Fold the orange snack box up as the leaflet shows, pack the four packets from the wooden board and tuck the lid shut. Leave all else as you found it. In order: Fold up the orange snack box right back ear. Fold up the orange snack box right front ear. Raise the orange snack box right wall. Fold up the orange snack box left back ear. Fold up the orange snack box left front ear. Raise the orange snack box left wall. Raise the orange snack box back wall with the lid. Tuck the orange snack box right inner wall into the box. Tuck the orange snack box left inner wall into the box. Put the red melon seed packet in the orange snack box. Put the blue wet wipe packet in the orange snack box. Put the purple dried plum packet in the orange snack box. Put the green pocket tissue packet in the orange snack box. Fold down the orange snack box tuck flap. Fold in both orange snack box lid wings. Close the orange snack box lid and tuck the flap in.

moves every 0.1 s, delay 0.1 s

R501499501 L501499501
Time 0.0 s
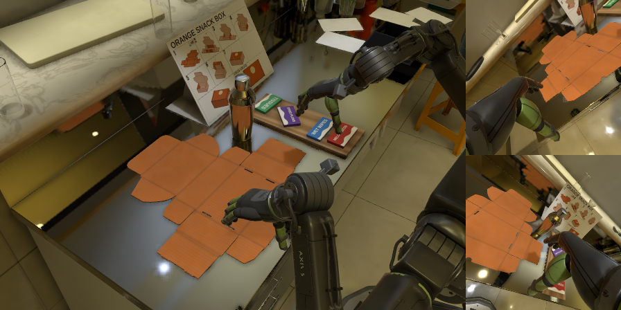C542 R556670474500600500427500568096t515488623i521606624m504606625r487607622l472604602e630634509 L514674392500600500574501432096t515512623i521394624m504394625r487393622l472396602e540677319

R501497500 L501497501
R501493500e499493499 L501492500e500495500
R501487500e499486500 L501486500e500489500
R501481501e499481500 L501481501e500483500
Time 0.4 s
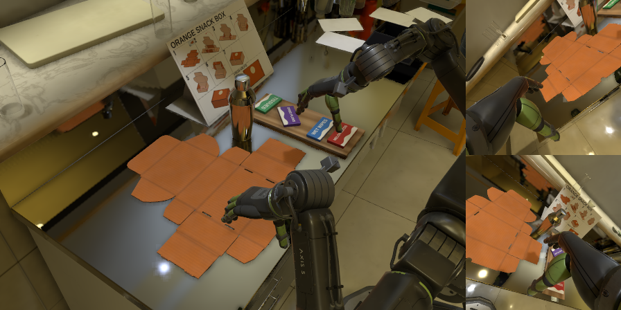C542 R556668474500600500427500568096t515488623i521606624m504606625r487607622l472604602e630633509 L514672392500600500574501433096t515512623i521394624m504394625r487393622l472396602e540675319

R501477501e500479499 L501476501e500478500
R501473501e500478498 L501473500e500475500
R501475500e499479498 L501475500e500478500
R501479500e499480499 L501478501e500481500
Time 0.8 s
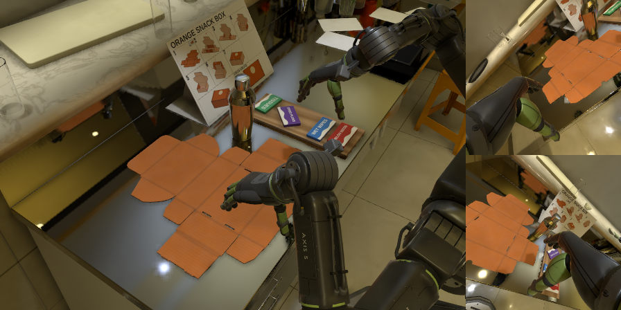C542 R556657474500600500427500568096t515488623i521606624m504606625r487607622l472604602e631624509 L514662391500600500574501433096t515512623i521394624m504394625r487393622l472396602e540665319

R501480500e499480499 L501479501e500481500
R501481501e499480500 L501481501e500483500
R501479501e499479500 L501479500e500482500
R501477500e500478499 L501477500e500479500
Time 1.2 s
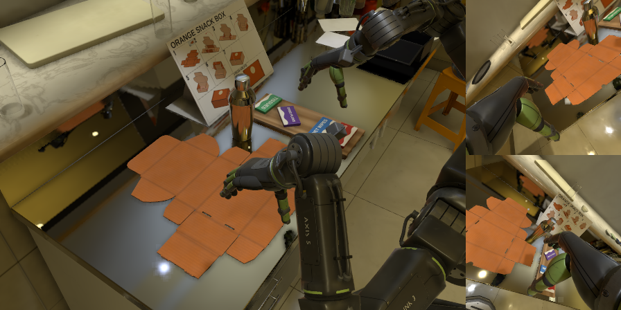C542 R556649474500600500427500568096t515488623i521606624m504606625r487607622l472604602e630615509 L514653392500600500574500432096t515512623i521394624m504394625r487393622l472396602e540656319

R502479500e499480499 L502479501e500482500
R502480500e499481500 L502480501e499482500
R501479501e499479499 L501478500e500481500
R501478501e499479499 L501478500e500480500
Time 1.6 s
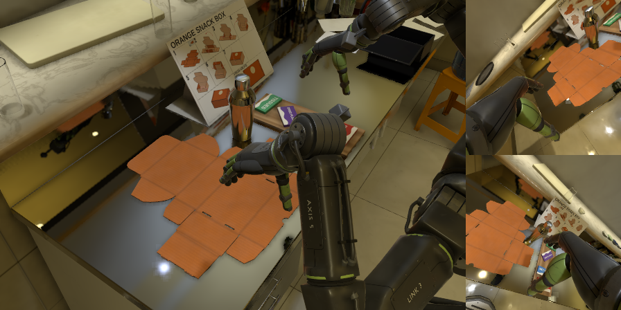C542 R556638474500600500427500568096t515488623i521606624m504606625r487607622l472604602e631604509 L514642392500600500574501433096t515512623i521394624m504394625r487393622l472396602e540644319

R502479500e499480500 L502479500e499482500
R502484500e499481501 L502483500e499487501
R502490500e499486501 L501489501e499493501
L501496501
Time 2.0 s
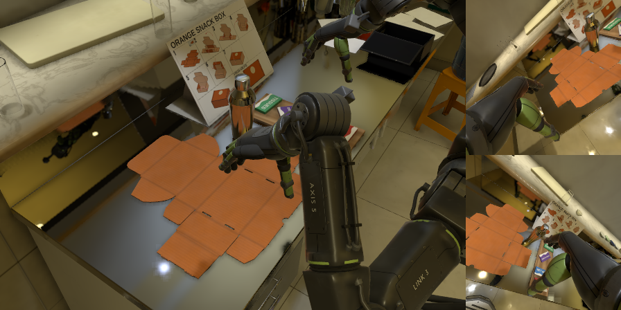C542 R556632474500600500427500569096t515488623i521606624m504606625r487607622l472604602e631597509 L514636392500600500574501432096t515512623i521394624m504394625r487393622l472396602e540639319

R501499500
hold
hold
hold
L502498500 B500501500
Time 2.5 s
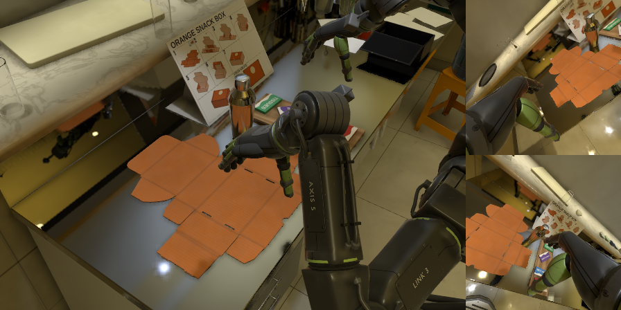C542 R556632474500600500427500568096t515488623i521606624m504606625r487607622l472604602e630596509 L514636392500600500574500432096t515512623i521394624m504394625r487393622l472396602e540638319

B499507502
B497517506
B495528509
B493537512
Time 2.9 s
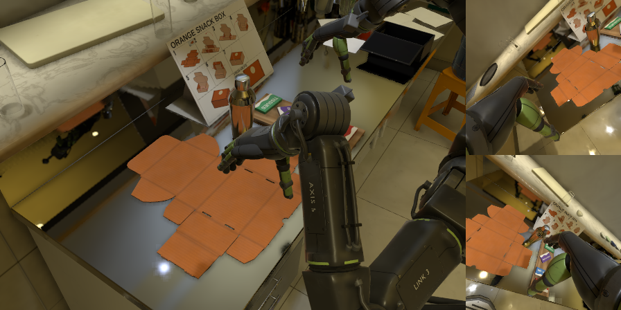C542 R554632472500600500427500568096t515488623i521606624m504606625r487607622l472604602e627596506 L513635389499600500574500433096t515512623i521394624m504394625r487393622l472396602e538638316

B491544514
B491549515
B491551516
B490550516
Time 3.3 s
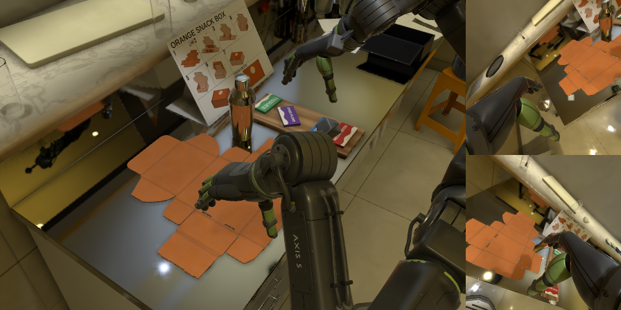C542 R541631450500600500424500565096t515488623i521606624m504606625r487607622l472604602e613596489 L503636366500600500577501436096t515512623i521394624m504394625r487393622l472396602e532638295

B490548516
B492544514
B493538512
B495529509
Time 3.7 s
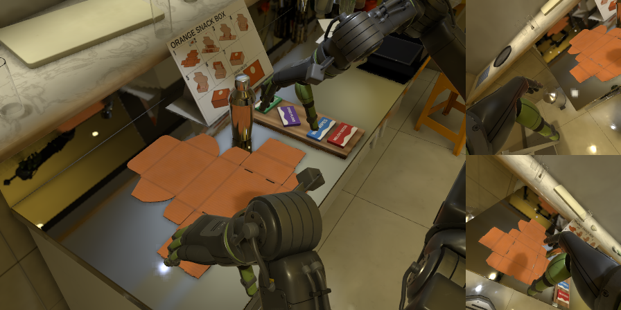C542 R528631427500600500421500561096t515488623i521606624m504606625r487607622l472604602e599596470 L494636341500600501580501440096t515512623i521394624m504394625r487393622l472396602e526638272

B497519506
B498509503
hold
hold
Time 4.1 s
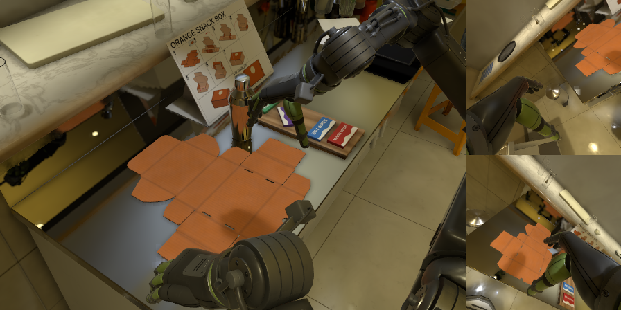C542 R522631416500600500420500559096t515488623i521606624m504606625r487607622l472604602e593596461 L490636330500600501581501442096t515512623i521394624m504394625r487393622l472396602e524637261

hold
hold
hold
hold
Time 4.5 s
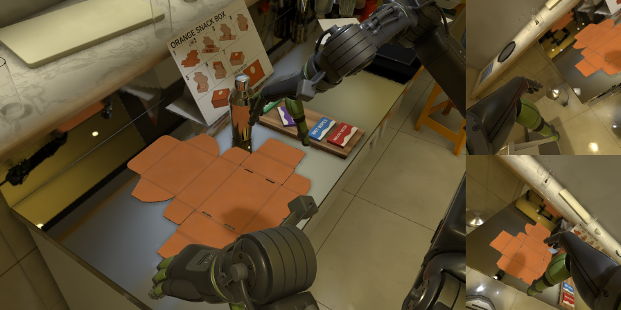C542 R523631418500600500420500560096t515488623i521606624m504606625r487607622l472604602e592596461 L491636331500600500581500442096t515512623i521394624m504394625r487393622l472396602e524638261

hold
hold
R502499501
L501499500i499500500m500513500r500505501
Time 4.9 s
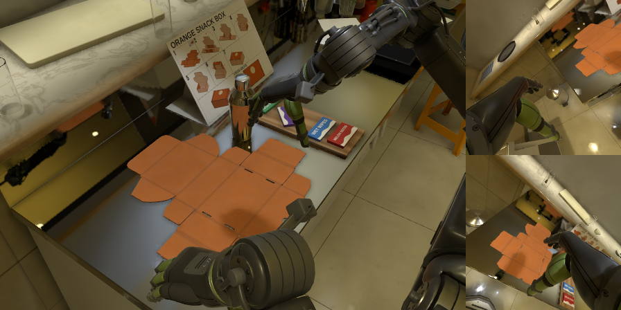C542 R522631417500600500420500560096t515488623i521606624m504606625r487607622l472604602e592596461 L491636330500600500581501442096t515512623i521394624m504394625r487393622l472396602e524638261

Li496500500m500539491r500528499l501515506
Li495500500m501556468r501560478l505546502
Li495500500m502547454r502559452l507563478
Lm502523460r504535447l506547454
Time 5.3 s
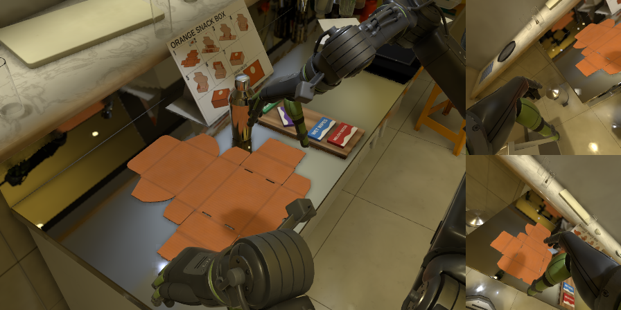C542 R522631417500600500420500559096t515488623i521606624m504606625r487607622l472604602e592596461 L490636330500600500581500442078t515512623i517395624m505444606r486440612l474428608e524638261

Lr502508466l504519457
Lm500501493l500500479
Ll500499493
Lm500500499r500500499l500500498
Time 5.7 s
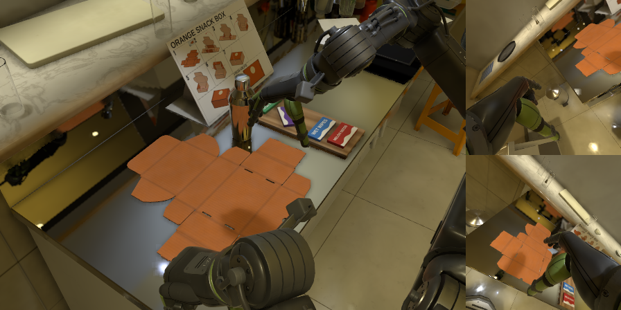C542 R522631417500600500420500559096t515488623i521606624m504606625r487607622l472604602e592596461 L490636330500600500581501442072t515512623i515395624m506456575r490460567l479461562e524638261

hold
Ll501500499
hold
Ri499500500m500491500r500498500
Ri497500500m500470494r500475500l501490505
Ri495500500m501447474r501445484l504460505
Ri495500500m502449453r502441459l507438484
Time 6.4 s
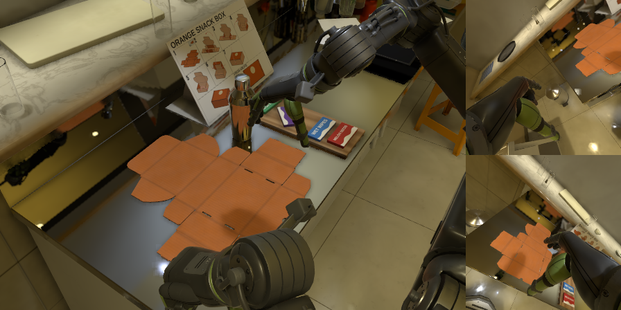C542 R522631417500600500420500559096t515488623i520606624m504594625r487600622l472603603e592596461 L490636330500600500581501442072t515512623i515395624m506456574r490460566l479461560e524638261

Rm502470457r502461446l506448457
Rr502487462l503475456
Rl500497475
Rm500499498r500500496l500500493
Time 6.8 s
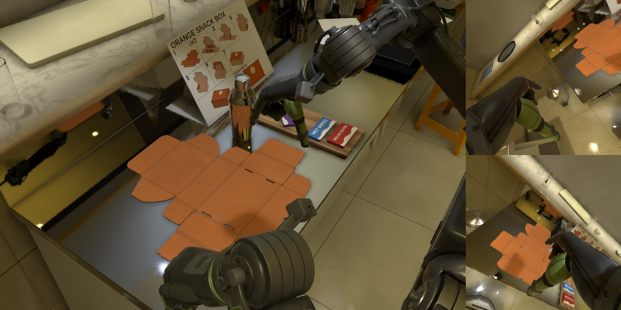C542 R522631417500600500420500560072t515488623i515605624m506544577r490540571l479538570e592596461 L490636330500600500581501442072t515512623i515395624m506456574r490460566l479461560e524638261

Rr500500498l501500498
Rl501500498
hold
Rl500500498
hold
hold
Rl500501499
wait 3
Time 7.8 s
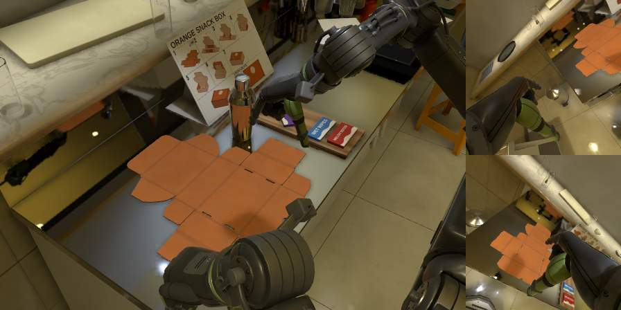C542 R522631417500600500420500559072t515488623i515605624m506543575r490540566l479539560e592596461 L490636330500600500581501442072t515512623i515395624m506456574r490460566l479461560e524638261

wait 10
R501501502499498499500
R500503505498495498500
R499506509498492497500
R499508513497490497500
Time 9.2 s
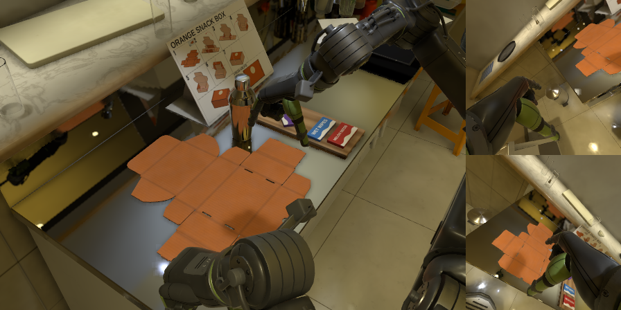C542 R522633418502600499417503555072t515488623i515605624m506543575r490540566l479539560e593597462 L490636330500600500581501442072t515512623i515395624m506456574r490460566l479461560e524638261

R498510516496487496500
R498513519495485496500
R497516522495483498500
R497518526495481499500
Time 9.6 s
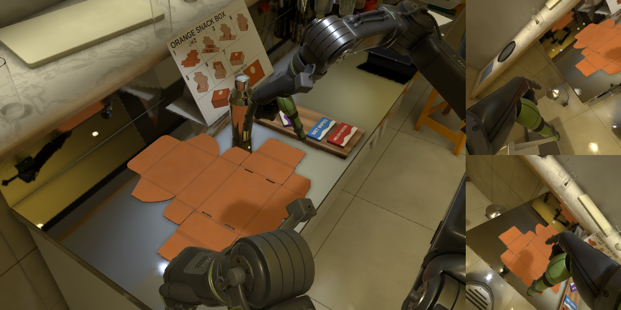C542 R521638426509599494407511536072t515488623i515605624m506543575r490540566l479539560e595605469 L490636330500600500581501442072t515512623i515395624m506456574r490460566l479461560e524638261

R498520530496480500500
R499523534496480503500
R500526537497481505500
R501529540499482506500
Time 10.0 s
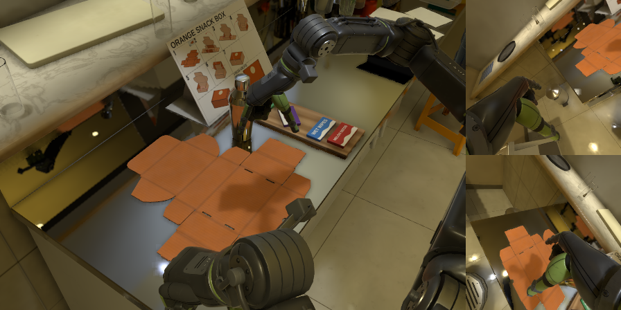C542 R519649439510599490401511506072t515488623i515605624m506543575r490540566l479539560e601618479 L490636330500600500581501442072t515512623i515395624m506456574r490460566l479461560e524638261

R503530542500482508500
R505531544502484509500
R508533545504486510500
R510532544505487510500
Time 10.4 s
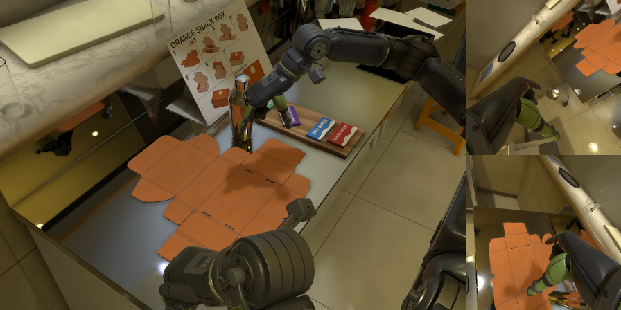C542 R520663458501600493402500481072t515488623i515605624m506543575r490540566l479539560e612633487 L490636330500600500581501442072t515512623i515395624m506456574r490460566l479461560e524638261

R512531543507489510500
R513530541508491509500
R515528538509493508500
R515525535509495507500
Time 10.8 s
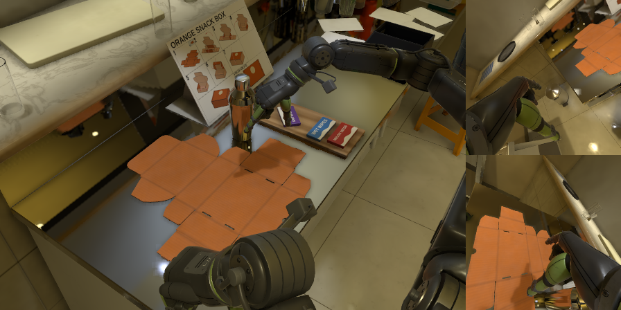C542 R525677477488599503407489464072t515488623i515605624m506543575r490540566l479539560e625644490 L491636330500600500581501442072t515512623i515395624m506456574r490460566l479461560e524638261

R515521530508495506500
R513517524507496504500
R511512519506498503500
R508508513504499502500
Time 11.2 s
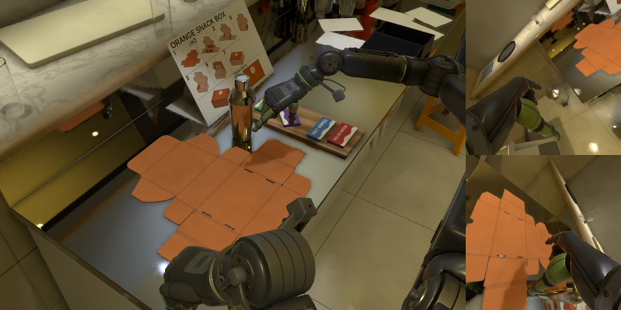C542 R531686490479597513411487457072t515488623i515605624m506543575r490540566l479539560e635650491 L491636330500600500581501442072t515512623i515395624m506456574r490460566l479461560e524638261

R505504507503499501500
hold
hold
hold
hold
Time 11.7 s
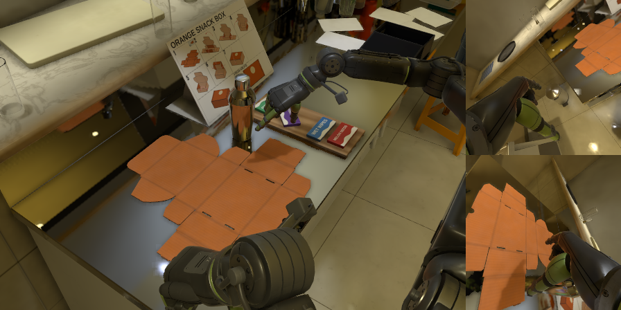C542 R532688493478596517411487456072t515488623i515605624m506543575r490540566l479539560e637651490 L490636330500600500581500442072t515512623i515395624m506456574r490460566l479461560e524638261

hold
R502498499
hold
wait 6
L500500500501500500500
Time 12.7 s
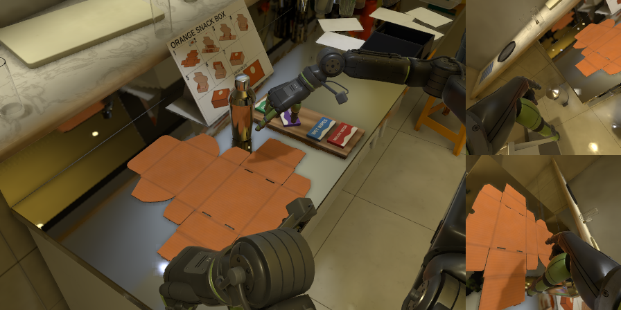C542 R532688493478596517411487456072t515488623i515605624m506543575r490540566l479539560e638650490 L490636330500600500581500442072t515512623i515395624m506456574r490460566l479461560e524638261

L498502501502501499500
L496505503503502498500
L494508504504503497500
L492510506505503496500e496514504
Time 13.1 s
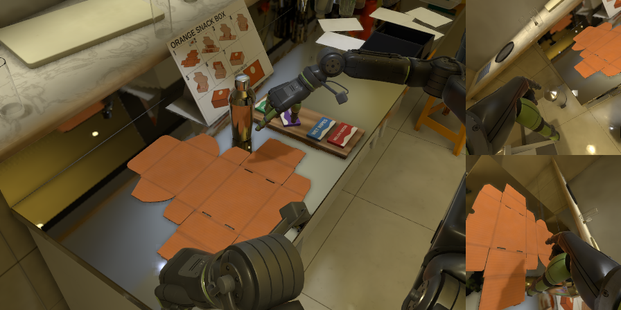C542 R532688493478596517411487456072t515488623i515605624m506543575r490540566l479539560e638650490 L489638332502600504580501440072t515512623i515395624m506456574r490460566l479461560e524640262

L490513508506504495500e494516507
L488515511507505495500e493519509
L487518515508506495500e493522510
L486520519508507496500e492524512
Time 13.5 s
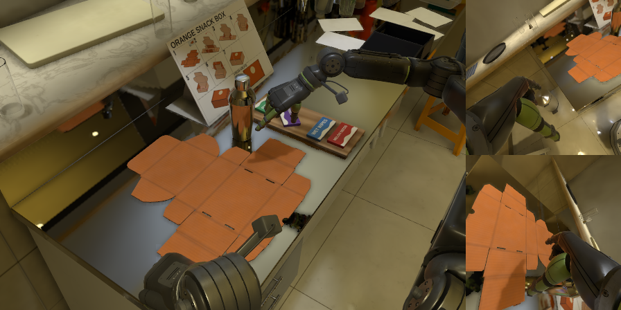C542 R532688493478596517411487456072t515488623i515605624m506543575r490540566l479539560e638650490 L484644336511599513575500434072t515512623i515395624m506456574r490460566l479461560e522647264

L486523524509507495500e490525516
L487524529509508495500e489526519
L488526535509510496500e488525522
L490527541509511496500e487523525
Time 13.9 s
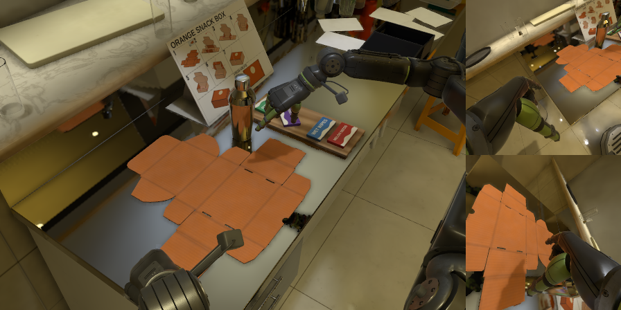C542 R532688493478596517411487456072t515488623i515605624m506543575r490540566l479539560e638650490 L478655348521595523567503426072t515512623i515395624m506456574r490460566l479461560e518658271

L493528547508511497500e486522529
L496527553508512498500e486520533
L500526559507513499500e485517537
L505525563506513501500e485513539
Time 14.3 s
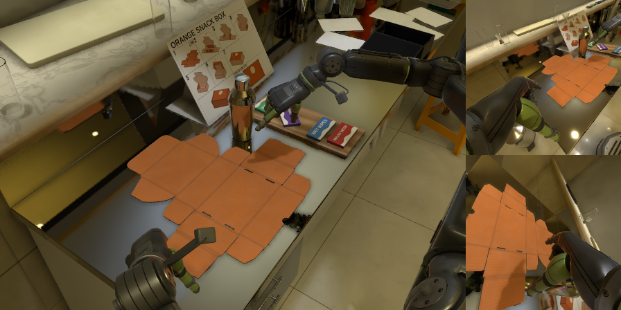C542 R532688493478596517411487456072t515488623i515605624m506543575r490540566l479539560e638650491 L475669374532590529550510414072t515512623i515395624m506456574r490460566l479461560e510669288

L510524565505514502500e486510541
L515522566504514504500e487506542
L519521567503514506500e488502544
L523520565502515507500e489498544
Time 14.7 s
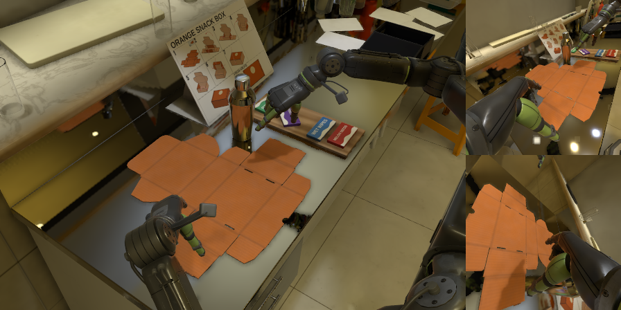C542 R532688493478596517411487456072t515488623i515605624m506543575r490540566l479539560e638650491 L479678400534590527531516406072t515512623i515395624m506456574r490460566l479461560e505671303

R501498499 L525518561502515509500e491495544
L526517557501514511500e493491543
L526515552500513512500e494487542
L525515547499513513500e496485540
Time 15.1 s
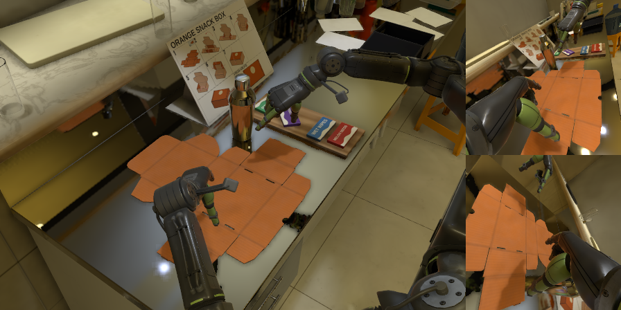C542 R532687493478596517411487456072t515488623i515605624m506543575r490540566l479539560e638650491 L490687427526594520506519402072t515512623i515395624m506456574r490460566l479461560e501669322

L524514541499512514500e498485537
L521512535499511514500e500485534
L518511530499511514500e501483531
L514509526499510514500e503484528
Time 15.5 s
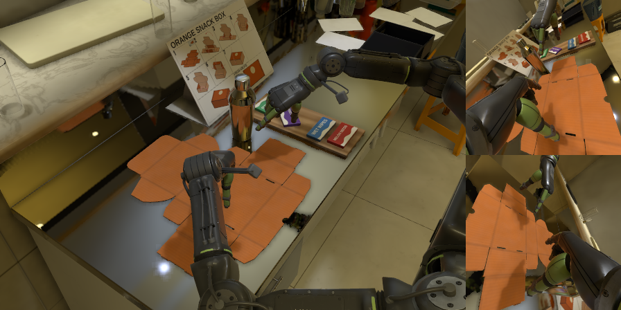C542 R532688493478596517411487456072t515488623i515605624m506543575r490540566l479539560e638650491 L499694445509599514484516403072t515512623i515395624m506456574r490460566l479461560e500662339

L511507521499509513500e504487525
L508506517499507512500e504488521
L506505514500506510500e503488517
L504503511500505509500e503489514
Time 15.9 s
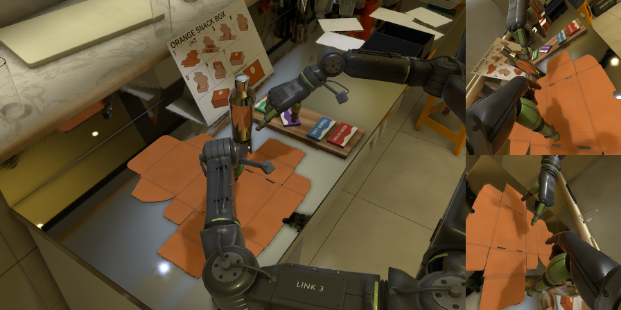C542 R533688493478596517411487456072t515488623i515605624m506543575r490540566l479539560e638650491 L503697454492599512469509405072t515512623i515395624m506456574r490460566l479461560e501655350

L502502507500504507500e503493511
L502500504500503505500e502494508
hold
hold
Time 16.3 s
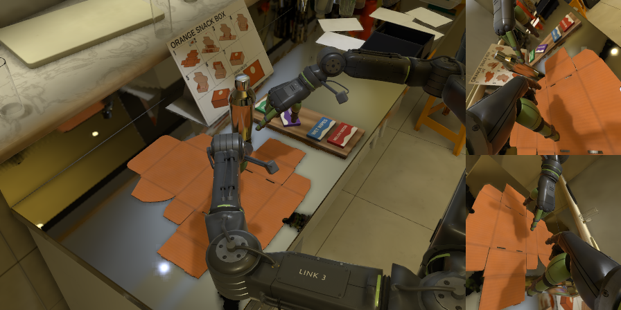C542 R532688493478596516411487456072t515488623i515605624m506543575r490540566l479539560e638650491 L503698458483598512463505407072t515512623i515395624m506456574r490460566l479461560e502651355

hold
L500499499
hold
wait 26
L500504499500502501500t500497501i500506501
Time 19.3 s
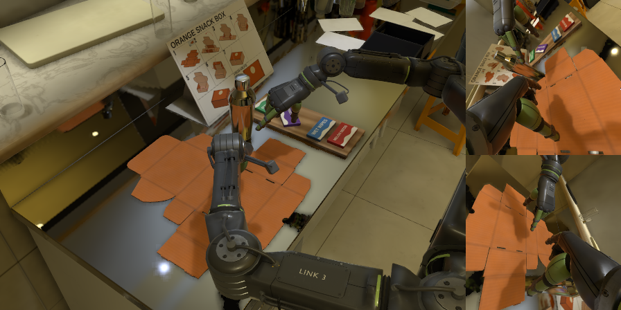C542 R532688493478596516411487456072t515488623i515605624m506543575r490540566l479539560e638650491 L503698458483598512463505407072t515512623i515395624m506456574r490460566l479461560e502651355

L500509499500504501500t500488501i500517498
L500511499500505501500i500516497
L499510499500504501500t500489500i500515489
L499510499499504501500t500491496i501512485
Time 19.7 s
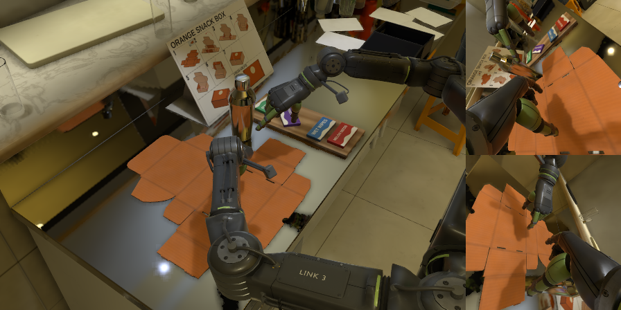C542 R532688493478596516411487456072t515488623i515605624m506543575r490540566l479539560e638650491 L503702458483598513459505409054t515502625i515410623m506456574r490460566l479461560e503653356

L500510500499505501500t500489490i500504493
L500511500500505502500t501487483i501503493
L499511499500504502500t501490490i500502498
L499511499500504501500t500492502i502511494m500500498r500500498l500500498
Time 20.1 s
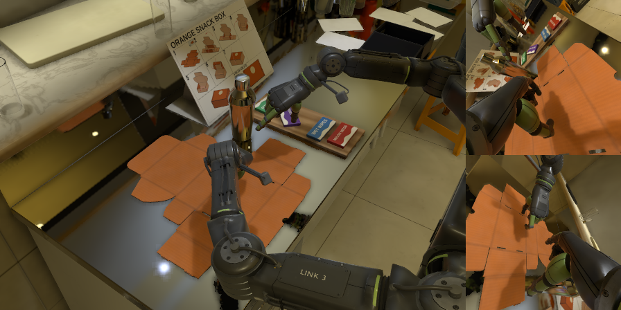C542 R532688493478596516411487456072t515488623i515605624m506543575r490540566l479539560e638650491 L502707458482597513452503412035t516488615i515420611m506456574r490460566l479461560e505656357

L499510499500504501500t499501502i500500499m500501500r499500500l499500500
L499510499500504501500t499500496i500500499m500501500r500500501l500500501
L499510499500504501500t500502492i499495501m500500501r500500501l500500501
L500511499500504501500
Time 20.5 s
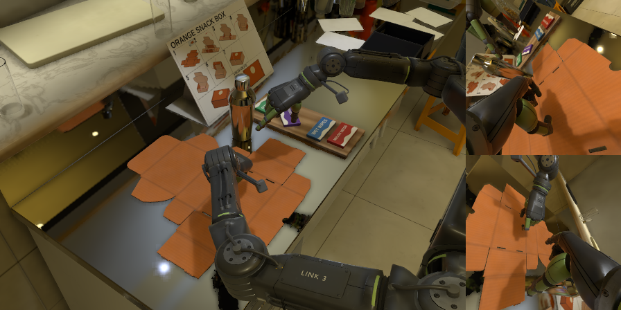C542 R532688493478596516411487456072t515488623i515605624m506543575r490540566l479539560e638650491 L502713459481597514446502416028t516483610i516424607m506457574r490460566l478461560e507660359

L500511499
L500510499500501501500
L500510499
L501511498
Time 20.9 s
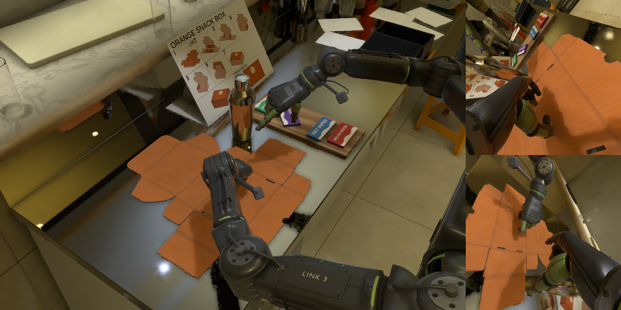C542 R532688493478596516411487456072t515488623i515605624m506543575r490540566l479539560e638650491 L501718459480597514444501417030t516484607i516422607m506457574r490460566l478461560e508662360

L500510498
L500505499
hold
hold
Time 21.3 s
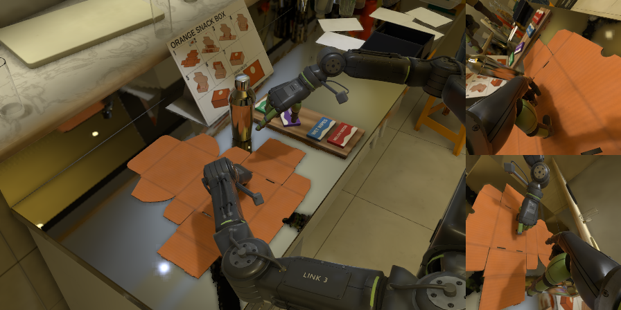C542 R532688493478596516411487456072t515488623i515605624m506543575r490540566l479539560e638650491 L501722459480597514444501417030t516484607i516422607m506456574r490460566l478461560e509665361

L501499498
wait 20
L500501499
L500503499
L501503499
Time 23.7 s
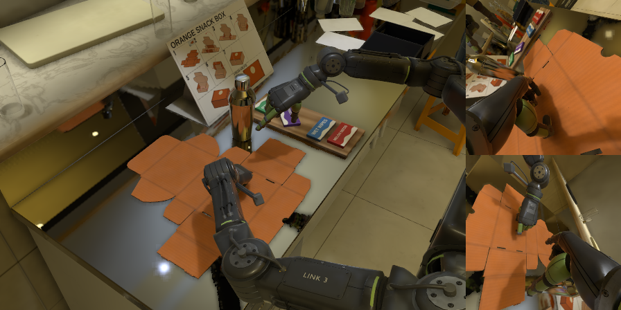C542 R532688493478596516411487456072t515488623i515605624m506543575r490540566l479539560e638650491 L501722459480597514444501417030t516484607i516422607m506456574r490460566l478461560e509665361

L501502498
L500503498
L500503498
L501503499
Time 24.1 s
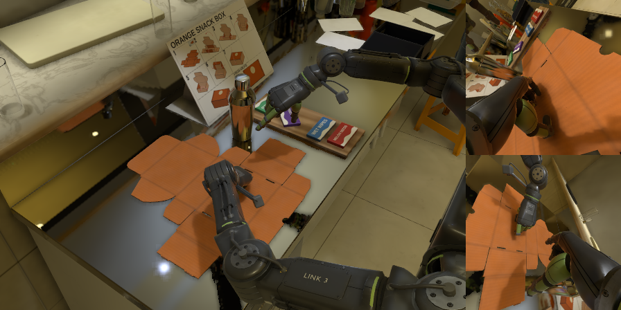C542 R533688493478596516411487456072t515488623i515605624m506543575r490540566l479539560e638650491 L501724459480597514444501417030t516484607i516422607m506456574r490460566l478461560e510666361

L501504499
hold
hold
hold
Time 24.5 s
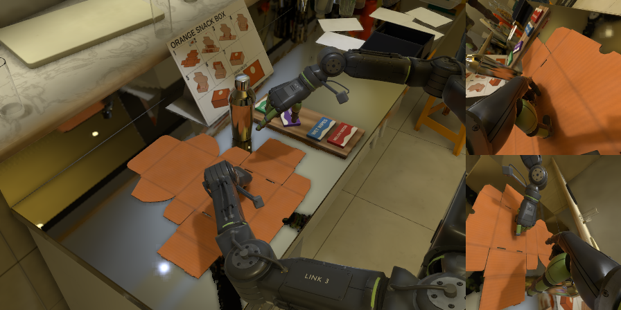C542 R533687493478596517411487456072t515488623i515605624m506543575r490540566l479539560e638650491 L501724459480597514444501417030t516484607i516422607m506456574r490460566l478461560e510666361

hold
hold
R495504499500499500500t500506502i500488502 L500504496
R489509499t500512501i500483498 L500504494
R487511499500499499500i500484496 L499504491
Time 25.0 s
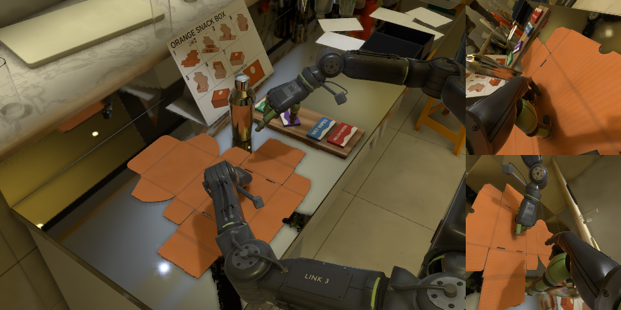C542 R531689493478596516412487455065t515490624i515598625m506543575r490540566l479539560e637651490 L501724459480597514444501417030t516483607i516422607m506456574r490460566l478461560e510666361

R487510499500498499500t500511499i500487487 L498503487i500500501
R487510498500498499500t500509495i501489485 L497503483
R488510498500498499500t500511489i500496493 L496503481
R488510498t501512484i501498495 L496504480
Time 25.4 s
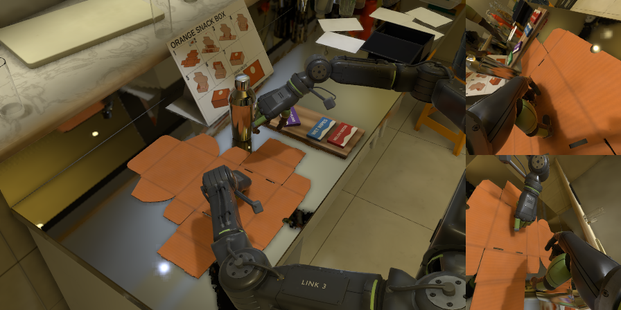C542 R525694493479597515413488453040t515506622i516579611m506543575r490540566l479539560e630653490 L500724454480597515444501417030t516483607i516421608m506456574r490460566l478461560e508666357

R488510499500499499500t501509493i500498498 L496504481t500501501
R487510499t500508503i502489494m500500497r500501498l500500498 L496504481i500502501
R487510499500498500500t500499501i500500499m500501500r500501500l501500500e484502496 L496504482
R487510499500498500500t499501495i500499499m500501500 L496504483t501502500
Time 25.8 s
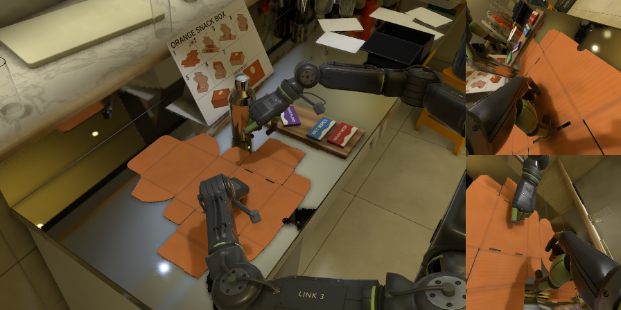C542 R520700493480597514413489451026t516517615i517573606m506543573r490541565l478539559e623656488 L499724448480597515444501417030t515483607i516421608m506456574r490460566l478461560e505667349

R487510499500499499500t500498492i499505501m500500501r500500501l500500501 L497504485i500503500
R488511498500499499500 L498504489t501502500
R488510499500498499500t500499498 L499504492t501502500
R488510500 L499504494i500502500
